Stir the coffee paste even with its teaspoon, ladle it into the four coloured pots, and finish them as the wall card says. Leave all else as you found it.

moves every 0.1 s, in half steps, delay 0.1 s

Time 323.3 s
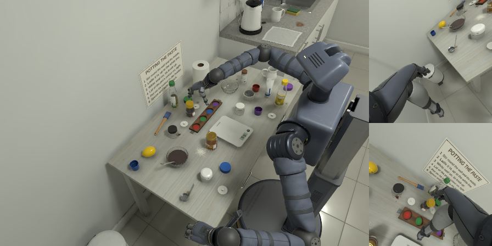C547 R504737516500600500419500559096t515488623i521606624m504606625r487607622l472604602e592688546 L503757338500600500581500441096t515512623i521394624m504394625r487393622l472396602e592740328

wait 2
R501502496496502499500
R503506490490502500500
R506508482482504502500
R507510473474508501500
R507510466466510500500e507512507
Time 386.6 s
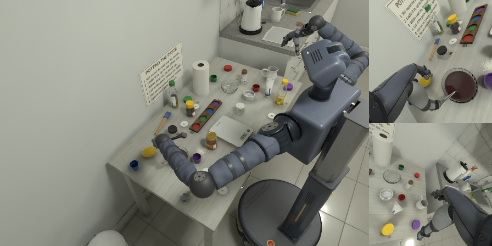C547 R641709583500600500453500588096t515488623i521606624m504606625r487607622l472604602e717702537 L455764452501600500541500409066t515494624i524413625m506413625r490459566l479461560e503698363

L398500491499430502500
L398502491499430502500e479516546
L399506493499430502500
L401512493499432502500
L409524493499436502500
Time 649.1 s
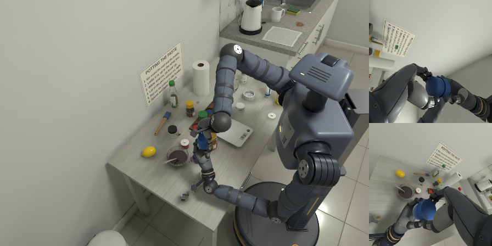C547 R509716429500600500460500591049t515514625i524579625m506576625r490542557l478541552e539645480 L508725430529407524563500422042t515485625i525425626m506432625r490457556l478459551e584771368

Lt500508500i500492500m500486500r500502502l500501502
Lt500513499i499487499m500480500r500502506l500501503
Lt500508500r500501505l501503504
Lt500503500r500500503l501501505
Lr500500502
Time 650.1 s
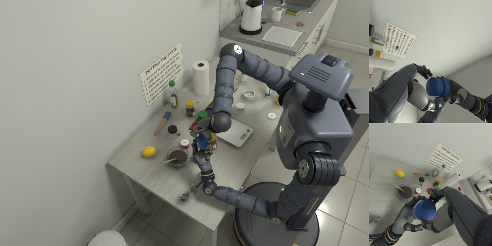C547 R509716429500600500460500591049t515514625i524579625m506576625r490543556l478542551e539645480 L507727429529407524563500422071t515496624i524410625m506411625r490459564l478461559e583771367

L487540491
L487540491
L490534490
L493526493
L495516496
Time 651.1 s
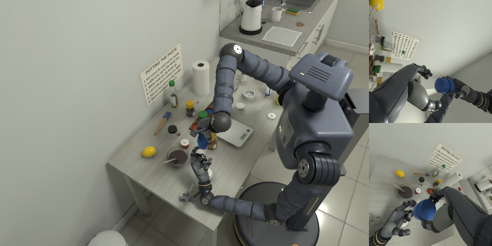C547 R509716429500600500460500591049t515514625i524579625m506576625r490543556l478542551e539645480 L507738422537413533565500424071t515496624i524410625m506411625r490459566l478461560e580771365

L549494439457484546500e522488398
R503502507 L551492436452482547500
R503506520 L550492437450482545500
R505514541501498498500 L542490439448482544500
R506520563 L532488439447482543500
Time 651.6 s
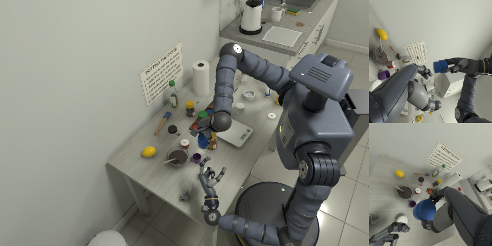C547 R509717432500600500459500591049t515514625i524579625m506576625r490543556l478542551e539645481 L520738408557455569577499436071t515496624i524410625m506411625r490459566l478461560e587767339

R506528583502496497500 L519488440445482542500
R507534596502496497500 L508488441445484539500
R509536600502496497500e515506585 L504488444444484536500
R511536601502496497500e521506587 L504490444444482533500
R511534601502494497500e524512586 L504490444441482531500
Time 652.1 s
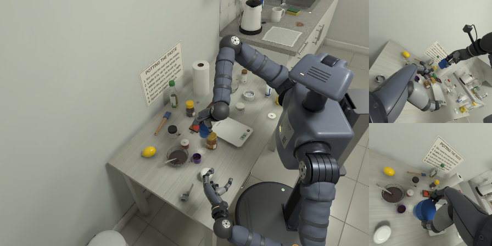C547 R511726455503600502456500590048t515514625i524579625m506576625r490543556l478542551e541647500 L523738392550517585586500450071t515496624i524410625m506411625r490459566l478461560e592752313

R511534601502494497500e527518586 L504488446439482530500
R511536601502496497500e532520585 L497488449440482528500
R511536601502496497500e538524581 L489492450440482526500
R511536601502496497500e543526580 L475494450436484523500
R509534600502496497500e548536581 L463496451435484522500
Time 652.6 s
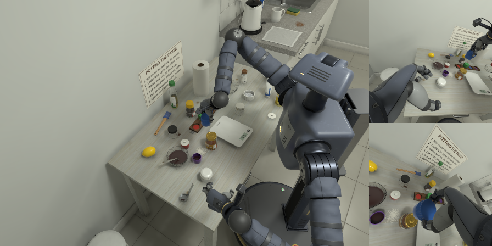C547 R515735482506600503452500588048t515514625i524579625m506576625r490543556l478542551e549652523 L521737377525571566594499465071t515496624i524410625m506411625r490459566l478461560e596727294

R508536602504496498500e553554587 L453506452434482519500e454428482
R510536603504496498500e560572590 L448518453436482518500e444480502
R511536601502496497500e568576584 L448528455439482516500
R509536600502496497500e575574574 L454536462445484512500
R509536600504496498500e581574566 L467534471457490508500
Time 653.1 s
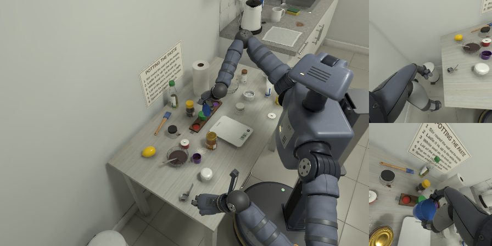C547 R517745509509599505448500586048t515514625i524579625m506576625r490543556l478542551e565667547 L508742363504598518598499481071t515496624i524410625m506411625r490459566l478461560e584715291

R509536600504494498500e585576554 L478526482472494505500
R511536601504496498500e588564546 L490516493486496502500
R511534601502496497500e584554534
R510534596504496498500e572540523
R509538590504496498500
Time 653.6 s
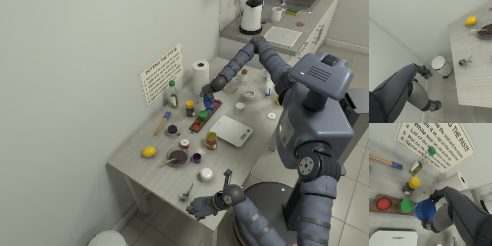C547 R520755536512599508445500583048t515514625i524579625m506576625r490543556l478542551e587685560 L504747359500600500599500486071t515496624i524410625m506411625r490459566l478461560e577720295

R507538572503496500500
R505538551
R502530528500498500500
R499520512
R499510502
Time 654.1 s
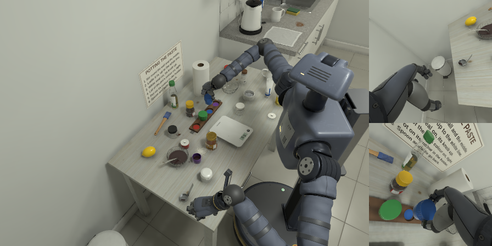C547 R522764551513599510443499582048t515514625i524579625m506576625r490543556l478542551e598690563 L504747359500600500599500486071t515496624i524410625m506411625r490459566l478461560e577721295

hold
R501500498
hold
hold
R500506500
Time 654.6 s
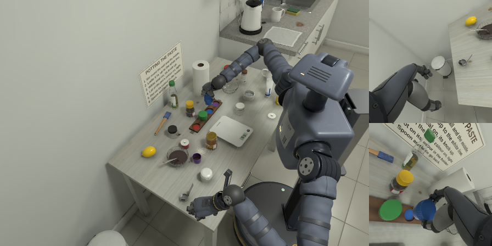C547 R521765551512599510443499582048t515514625i524579625m506576625r490543556l478542551e597690563 L504747359500600501599500486071t515496624i524410625m506411625r490459566l478461560e577721295

R502512501
R503524500
R504536501
R503546502
R503550502
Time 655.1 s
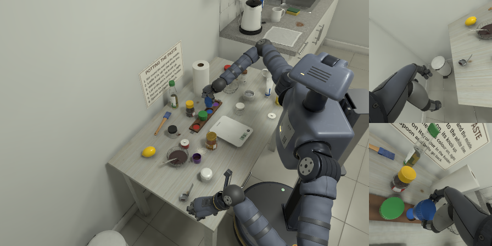C547 R522771551513599510443499582048t515514625i524579625m506576625r490543556l478542551e596691562 L504747359500600501599500486071t515496624i524410625m506411625r490459566l478461560e577721295

R502548501502500501500e482516497 Le500500500
R503542500e485516497
R503534500e488512496
R500526500500500500500
R502520501
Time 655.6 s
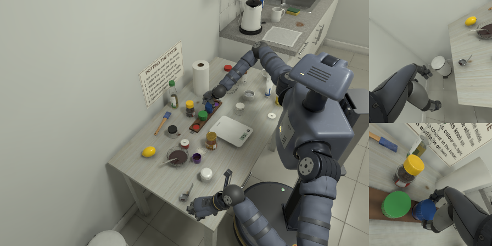C547 R523782552512599511443498582048t515514625i524579625m506576625r490543556l478542551e592694562 L504747359500600501599500486071t515496624i524410625m506411625r490459566l478461560e577721295

R500514500
R500508500
R500504500
hold
hold
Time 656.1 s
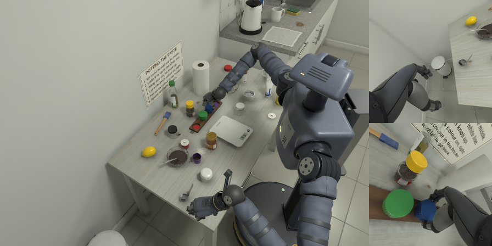C547 R523785552512599511443498582048t515514625i524579625m506576625r490543556l478542551e590695561 L504747359500600501599500486071t515496624i524410625m506411625r490459566l478461560e577721295

Rt501527494i499486498m500487497
Rt500509499i500495500m500496499
Rt500499500i500501500m500501500
Rt500498500i500502500m500502500
Rt500497500i500503500m500503500
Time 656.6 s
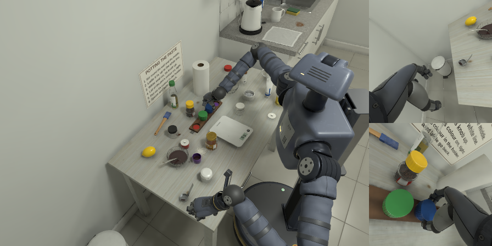C547 R523785552512599511443498582052t514512625i524581625m506578625r490543556l478542551e590695561 L504747359500600501599500486071t515496624i524410625m506411625r490459566l478461560e577721295

Rt500496500i500504500m500504500
Rt500491500i500510500m500510500r500498503l500498504
Rt500493500i500506500l500499503
Rr500498507l501498506
Rt501500500r500500504l501499504
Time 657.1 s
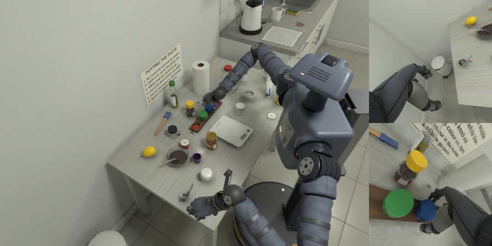C547 R523785552512599511443498582070t514504625i524590626m506588625r490541559l478540554e590695561 L504747359500600501599500486071t515496624i524410625m506411625r490459566l478461560e577721295

Rr500500503l500500503
R500494500r500500502l500500502
R500484500r500500502
R499470494500498500500r500500502
R498456489500496500500l501500501
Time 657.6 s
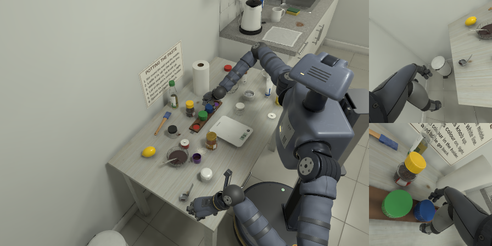C547 R523783552512599511443498582070t515504625i524589626m506589625r490541564l478539559e591694561 L504747359500600501599500486071t515496624i524410625m506411625r490459566l478461560e577721295

R496440478499488502500r500499501
R493430463498478503500r500499501
R490424446496470502500
R488422435495464504500
R487422429495462504500
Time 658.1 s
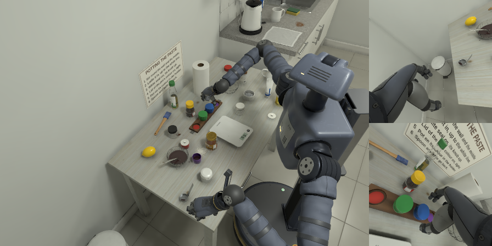C547 R521766542509599511429499570070t515504625i524589626m506589625r490540566l479539560e597692563 L504747359500600501599500486071t515496624i524410625m506411625r490459566l478461560e577721295

R487422426495460504500
R485422428493460503500
R485422428493460503500
R485422428493460503500
R485422428493460500500
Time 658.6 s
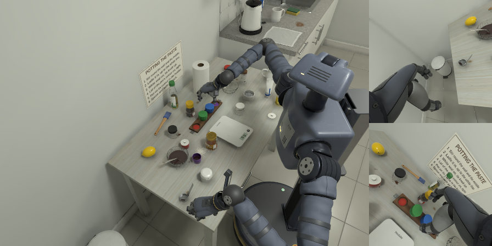C547 R517745523502600508408499540070t515504625i524589626m506589625r490540566l479539560e600690563 L504747359500600501599500486071t515496624i524410625m506411625r490459566l478461560e577721295

R485422428493460500500e476476495
R484422429493460500500e472472495
R487430436493464500500e471470492
R488440445494470501500
R492456460494478501500
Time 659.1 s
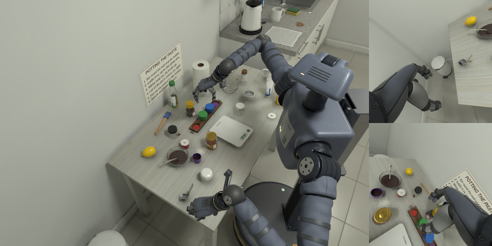C547 R513725504500600502400500506070t515504625i524589626m506589625r490540566l479539560e593684562 L504747359501600501599500486071t515496624i524410625m506411625r490459566l478461560e577721295

R495474476496486499500
R497490490
R500496497500498500500 L500500500
hold
hold
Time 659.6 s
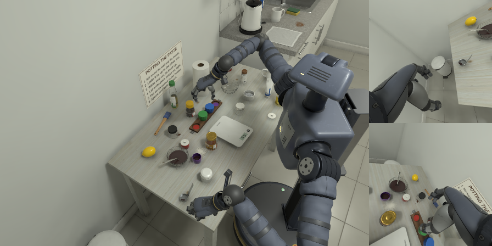C547 R512720500500600500400500497070t515504625i524589626m506589625r490540566l479539560e590681561 L504747359500600501599500486071t515496624i524410625m506411625r490459566l478461560e577721295

B499500500
B491500500
B476500500
B460500495
B450501489
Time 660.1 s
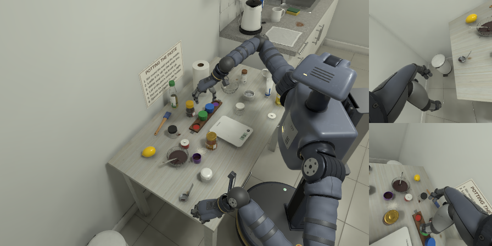C547 R515721497501600500400501495070t515504625i524589626m506589625r490540566l479539560e591681560 L510748356501600501599499488071t515496624i524410625m506411625r490459566l478461560e584721294

L512492501499500502500 B448502489
B453502490
B464502493
L491506499 B480502495
B490502491
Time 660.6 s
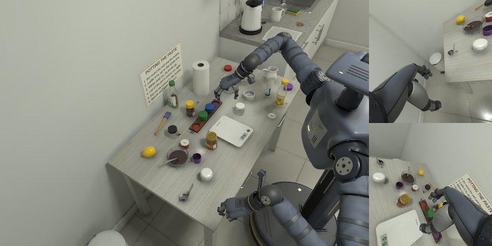C547 R542720498500600500400500497070t515504625i524589626m506589625r490540566l479539560e618681559 L535747357500600500599500486071t515496624i524410625m506411625r490459566l478461560e607721294

B486502480
R498502503 B473503464
L508494503 B462503448
R518492503 L515490503 B456504440
B455504441
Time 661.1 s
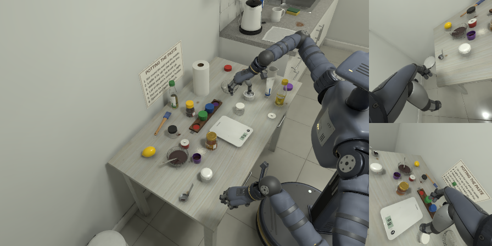C547 R564720510501600500400500509070t515504625i524589626m506589625r490540566l479539560e644681561 L539747372501600500597499474071t515496624i524410625m506411625r490459566l478461560e605721298

L497502500 B460503449
B471502465
L494504498 B486502483
L494504498 B499502492
R490504500 L494504498 B509502486
